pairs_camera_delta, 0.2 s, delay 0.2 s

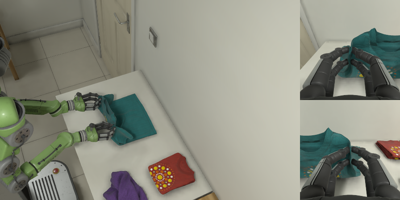R -206 157 1780, 87 -18 45, 43 73 -53, 0, tips 18 -6 147, 18 10 148, -18 9 148, -18 -8 147. L -297 1 1895, 87 -18 45, 42 73 -53, 1, tips 18 8 147, 18 -9 147, -18 -8 147, -18 8 147. Base. Camera 1658, 5 -61 -79

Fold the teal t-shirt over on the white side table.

R: position x=-32 y=+29 z=+14 rotation rx=-0.4 ry=-0.8 rz=+0.6 grip=-1 thumb thumb_x=+0 thumb_y=+32 thumb_z=-22 index index_x=+0 index_y=-44 index_z=-32 middle middle_x=+0 middle_y=-43 middle_z=-32 ring ring_x=+0 ring_y=+42 ring_z=-32 | L: position x=-33 y=+29 z=+14 rotation rx=-0.4 ry=-0.5 rz=+0.5 grip=-1 thumb thumb_x=+0 thumb_y=-29 thumb_z=-19 index index_x=+0 index_y=+42 index_z=-30 middle middle_x=+0 middle_y=+42 middle_z=-31 ring ring_x=+0 ring_y=-42 ring_z=-31
